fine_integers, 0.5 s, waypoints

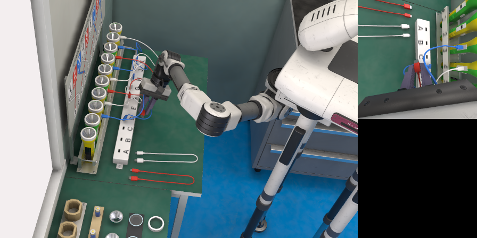R 665 222 893, 11 48 -87, 70 59 41, 17. Base. Camera 24 1297 2285, 28 -60 -75, -84 -53 12
66547,22157,89334,-11551,-27122,-7683,1658,0,0,0

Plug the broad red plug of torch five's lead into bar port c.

66595,25428,89359,-3188,-36455,-5713,899,-2,0,-1
